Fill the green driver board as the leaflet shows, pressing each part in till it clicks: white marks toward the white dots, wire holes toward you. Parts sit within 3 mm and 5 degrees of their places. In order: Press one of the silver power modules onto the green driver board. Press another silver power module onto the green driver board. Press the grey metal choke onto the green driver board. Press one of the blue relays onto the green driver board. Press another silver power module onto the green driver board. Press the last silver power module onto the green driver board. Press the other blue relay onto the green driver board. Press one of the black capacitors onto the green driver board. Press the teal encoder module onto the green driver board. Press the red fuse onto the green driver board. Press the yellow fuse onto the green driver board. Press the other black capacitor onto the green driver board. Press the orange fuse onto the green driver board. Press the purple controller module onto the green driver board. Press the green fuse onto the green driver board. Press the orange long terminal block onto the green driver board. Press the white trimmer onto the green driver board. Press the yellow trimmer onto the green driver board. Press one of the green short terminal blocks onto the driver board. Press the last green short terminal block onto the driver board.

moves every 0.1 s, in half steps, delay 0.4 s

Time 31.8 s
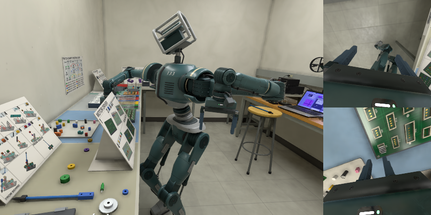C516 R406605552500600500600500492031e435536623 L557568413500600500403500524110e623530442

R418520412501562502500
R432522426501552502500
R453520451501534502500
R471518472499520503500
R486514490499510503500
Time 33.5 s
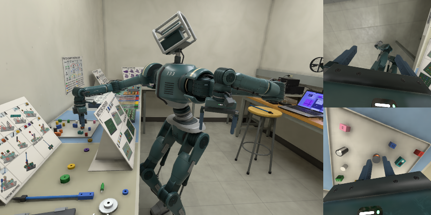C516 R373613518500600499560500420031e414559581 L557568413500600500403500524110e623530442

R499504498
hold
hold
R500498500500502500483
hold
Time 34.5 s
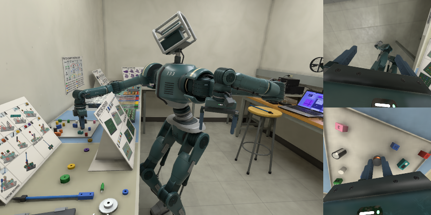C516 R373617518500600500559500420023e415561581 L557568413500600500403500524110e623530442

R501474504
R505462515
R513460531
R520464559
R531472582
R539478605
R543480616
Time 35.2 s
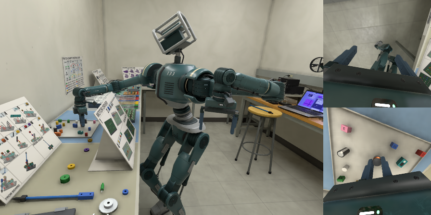C516 R374612519499600500559500420022e415559583 L557568413500600500403500524110e623530442

R547484621499502498500
R547488621
R545492622
R545494622
R547496621
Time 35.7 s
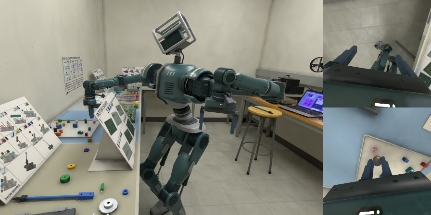C516 R382604542499600500560501420022e423550606 L557568413500600500403500524110e623530442

R547500623500502500500
R545504624e585412532
R543506618
R539510605
R535514587
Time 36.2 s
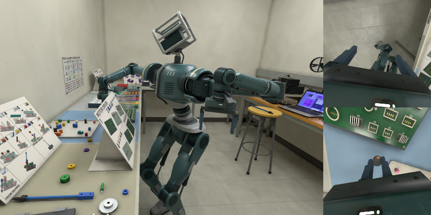C516 R395602574499600500559500419022e443525628 L557568413500600500403500524110e623530442

R523518560502502499500
R512518534
R505514515
R503506508
hold
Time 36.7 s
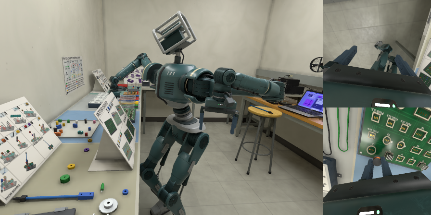C516 R407604603499600500559500419022e462507633 L557568413500600500403500524110e623530442

hold
hold
R499502498
R499506496499498498500
R499510496
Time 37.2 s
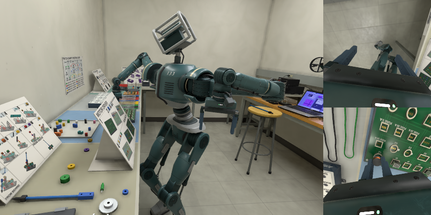C516 R408607608499600500558501419022e463507633 L557568413500600500403500524110e623530442

R499514498
R502514499
R500514500
R500512500
R500510500
R500508500
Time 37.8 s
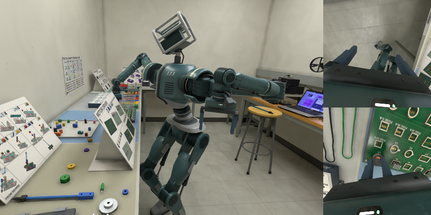C516 R408610608500600500559500419022e461508633 L557568413500600500403500524110e623530442

R501510502
R501510502
R501510502500500500500
hold
hold
R500506500
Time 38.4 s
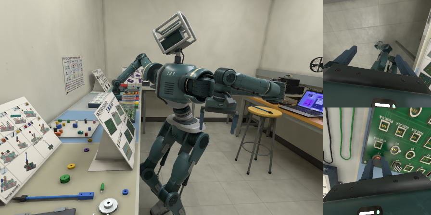C516 R408612607499600500559500419022e460509633 L557568412500600500403500524110e623530442

R500502500
R500500500
R500498500
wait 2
R500504500
R500508500
R500506500
R500504500500500500515
R500504500500500500509
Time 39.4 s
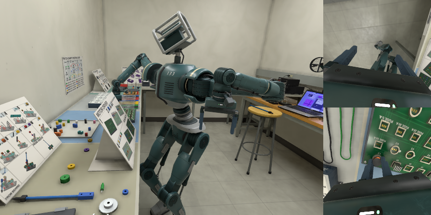C516 R408612607499600500559500419022e460509633 L557568413500600500403500523110e623530442

hold
hold
hold
hold
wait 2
R500484500
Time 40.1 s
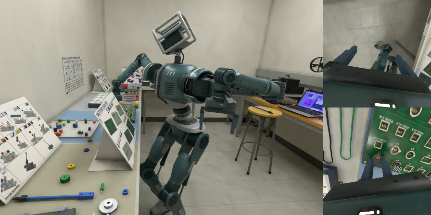C516 R408612607499600500559500419027e460509633 L557568413500600500403500524110e623530442

R497472499500502500489
R493474486500504500500e510502505
R484484472500508500500e494512502
R468490445500516500500
R456494422500524500500
R446496400500530500500
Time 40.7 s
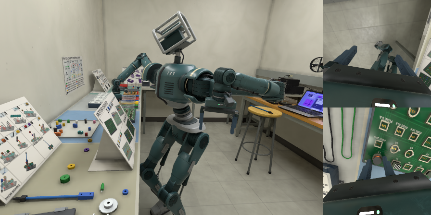C516 R408609607499600500558501419031e461507633 L557568413500600500403500524110e623530442

R440500390500532500500
R436502385500532500500
R436502385500534500500
R436502383500534500500
R436504383500534500500e423596419
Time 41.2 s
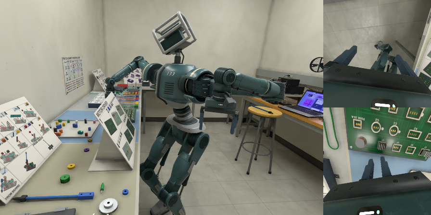C516 R399606591499600500543500410020e452516631 L557568413500600500403500524110e623530442

R438506384500534500500
R438508382501534502500
R438510384501532502500
R438510384501532502500
R445512398501530502500
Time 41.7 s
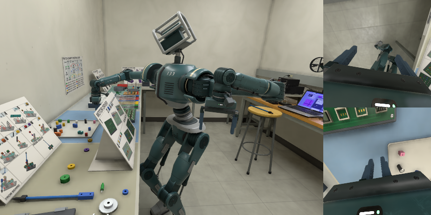C516 R381607561500600499513499401020e430543617 L557568413500600500403500524110e623530442

R455512418499524503500
R468512445499516503500
R481512471501508502500
R491510486501504502500
R496506495
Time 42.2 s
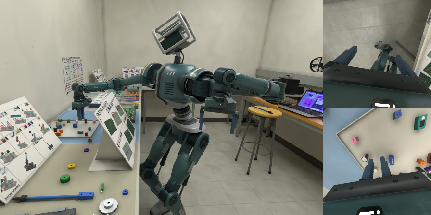C516 R365609531501600500483500401020e415556586 L557568412500600500403500524110e623530442

R497502499
hold
hold
hold
R499506503498502501500
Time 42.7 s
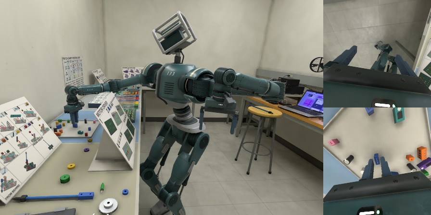C516 R360611522500600500474500403020e413558576 L557568413500600500403500524110e623530442

R495512504
R497518503
R500522500
R500520500
hold
R500504500
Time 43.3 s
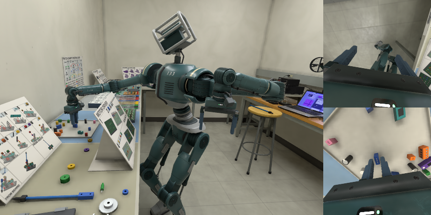C516 R359613523500600499474499404020e413558576 L557568413500600500403500524110e623530442

R500500500501500502486
R500500500
R500500500500500500500
hold
hold
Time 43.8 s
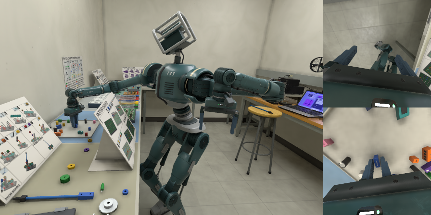C516 R359617523500600499474499404020e413559575 L557568413500600500403500524110e623530442

hold
R500488500
R503474501500498500500
R510462509500490500500
R524460521500478500500
R546466541500460500500
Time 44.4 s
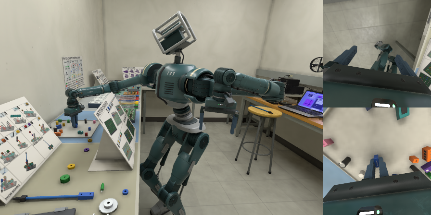C516 R359616523499600499474499403012e413559575 L557568413500600500403500524110e623530442

R567472557499442498500
R585478572499426498500
R593482580501416497500
R599486584501412497500
R599490584499414498500
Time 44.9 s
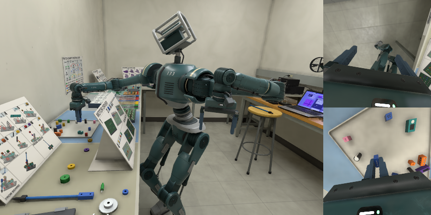C516 R367607529498600499496499400012e414556584 L557568413500600500403500524110e623530442

R600496586499412498500
R599498584499412498500
R599502582499412498500
R596504581499416498500
R585508572500426500500
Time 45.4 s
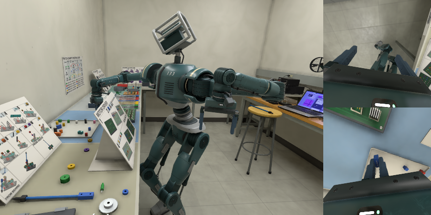C516 R392603550498600499567500426012e427545613 L557568413500600500403500524110e623530442

R572512560500436500500e563432523
R549516542502456499500
R528516524499476498500
R512514511499488498500
R506506504
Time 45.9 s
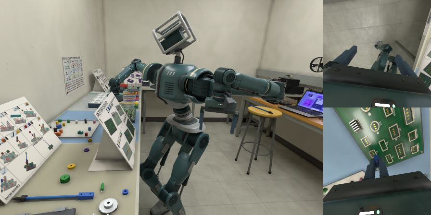C516 R417604570498600499600501492012e448520630 L557568413500600500403500524110e623530442

R501502502
hold
hold
hold
R500508500
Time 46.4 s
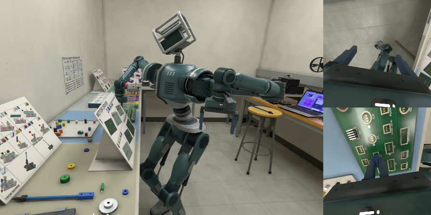C516 R423607574499600499600501509012e454514632 L557568413500600500403500524110e623530442

R500516500503498501500
R500518500
R499514498
R500510500
R500510500
R500508500
R500510500
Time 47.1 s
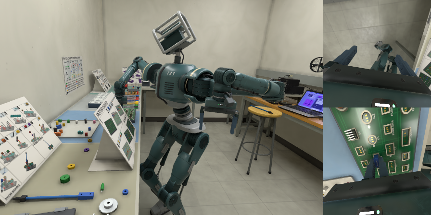C516 R422610574499600500600501510012e452515631 L557568413500600500403500524110e623530442

hold
hold
R500506500
R500502500
R500500500
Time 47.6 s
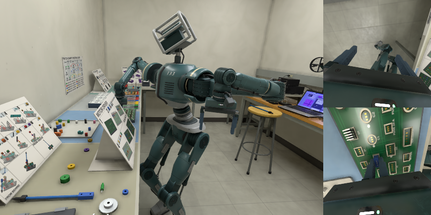C516 R422611574499600499600501510012e451516631 L557568413500600500403500524110e623530442

R500498500
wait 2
R500504500
R502508499
R500506500
R500504500500500500515
R500504500500500500511
hold
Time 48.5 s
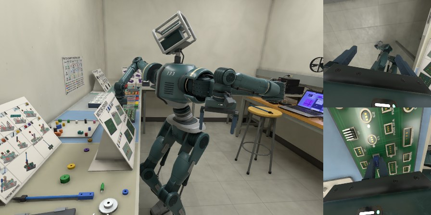C516 R422611574499600499600501510012e451516631 L557568413500600500403500524110e623530442

hold
hold
hold
R500492500
R500484500
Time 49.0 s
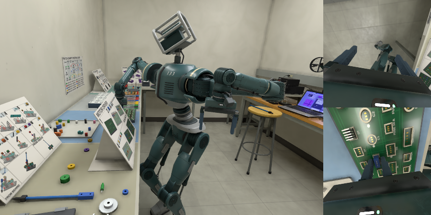C516 R422612574499600499599501510023e451516631 L557568413500600500403500524110e623530442

R500478500
R498476501
R486480503502496499500
R469486509504488501500
R442492516507478502500
R417494525511470502500
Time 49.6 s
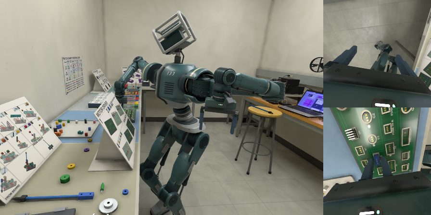C516 R422608574499600499599501510023e452515631 L557568413500600500403500524110e623530442

R396496530514464504500
R382498533515458505500
R377500535515456507500
R377502535516456509500
R376504533515456512500
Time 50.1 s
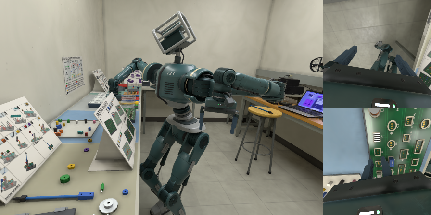C516 R408605578497600506596501528023e450517631 L557568413500600500403500524110e623530442

R376506533515456512500
R373506532513456512500
R373506532511456513500
R373508530509456514500
R376510528507456513500
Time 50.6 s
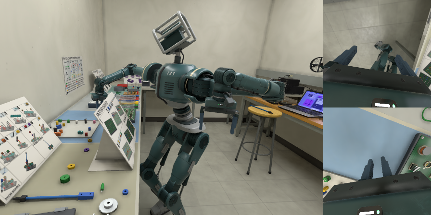C516 R375605588486598516577501563023e440530626 L557568413500600500403500524110e623530442

R388510524503460508500
R407510520501466504500
R436512512501476504500
R464512506501486504500
R482506504
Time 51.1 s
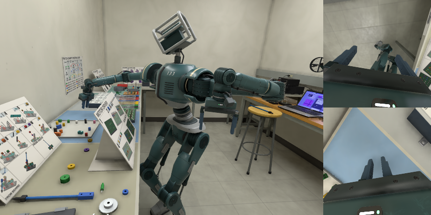C516 R343608596470594514547501588023e430544616 L557568413500600500403500524110e623530442

R492502503
hold
hold
hold
hold
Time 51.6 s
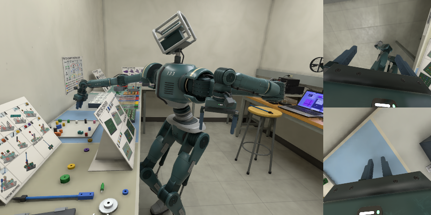C516 R331610599467594510533501594023e422551606 L557568413500600500403500523110e623530442

B497497506
B492493515
R500500500 B486487527
B480481537
B475476548
B472472557
B469468563
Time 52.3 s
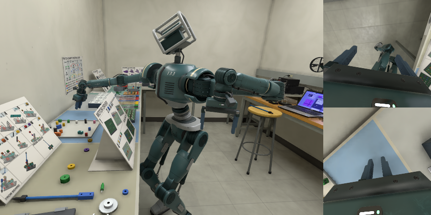C516 R330610598467594510532501595023e421551605 L558568414500600500403500522110e625530446

B466465569
B464463573
B463461576
B462460577
B462460578
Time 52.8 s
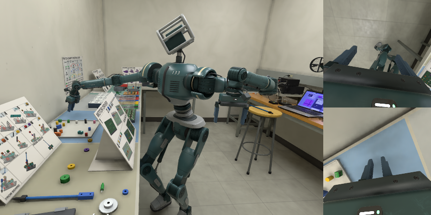C516 R322610578466594503513501599023e411551603 L582568441500600501400500503110e641530484

B463462576
B466464571
B468466566
B470469561
B474474553
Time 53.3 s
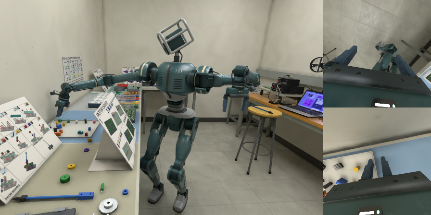C516 R317610550466594495488501599023e395551595 L603568483500600500402500478110e649530546

B479479543
B484485532
B489490522
B494495511
hold
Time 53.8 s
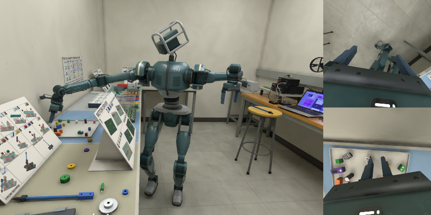C516 R320610520469594486462501592023e385551586 L613568532500600500412500453110e643530598

hold
hold
hold
R493506510
R487512518499502502500
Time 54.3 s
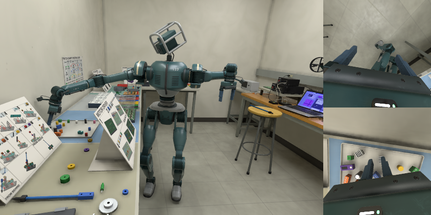C516 R323610512470594483455501589023e382551582 L614568545500600500416500447110e639530613

R488520514
R496524504
R500520500
R501510498
hold
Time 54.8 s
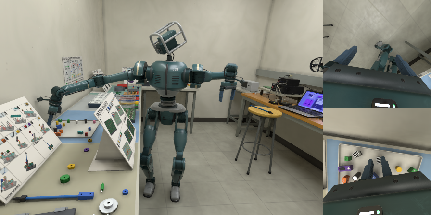C516 R321612514469594483456501590023e382551583 L614568545500600500415500447110e639530613

R500500500
R500500500500500500485
hold
hold
hold
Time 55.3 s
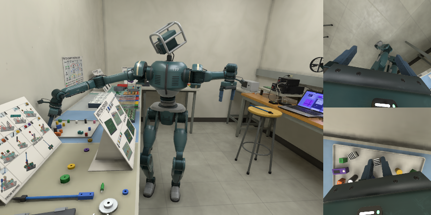C516 R321616515469594483456501590023e382552583 L614568545500600500415500447110e639530613

hold
hold
R500486500
R501474503
R507472508500506500500
R520476514500514500500
